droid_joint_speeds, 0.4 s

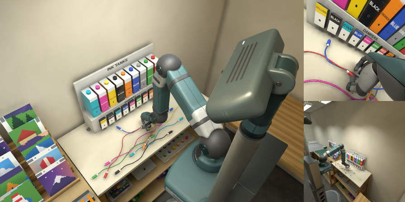R joints 14 57 123 -37 11, 515 -90 15, 5 11 -99, 92 -38 0, 9, tips 18 30 106, 18 65 107, 6 43 74. Torso joints 788. Base. Camera -111 531 1197, 46 -50 -74, -73 -68 1

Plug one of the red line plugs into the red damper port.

[0.00, 0.06, -0.04, -0.01, -0.04, 0.89, 0.000, 0.000, 0.000, 0.000, 0.000, 0.000, 0.000, 0.000, 0.000, 0.000, 0.000, 0.000, 0.000]
